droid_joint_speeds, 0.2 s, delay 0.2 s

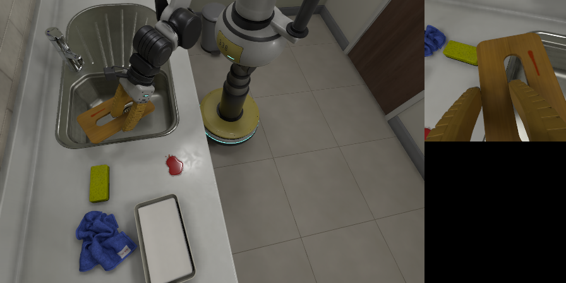R joints -9 42 145 -11 56 16, 720 69 990, 58 -7 -81, -8 -100 3, 42. Torso joints 207. Camera 791 478 1585, -35 -26 -90, -72 69 8

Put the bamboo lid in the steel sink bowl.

[0.23, 0.10, 0.18, -0.25, 0.15, 0.54, 0.70, 0.000]
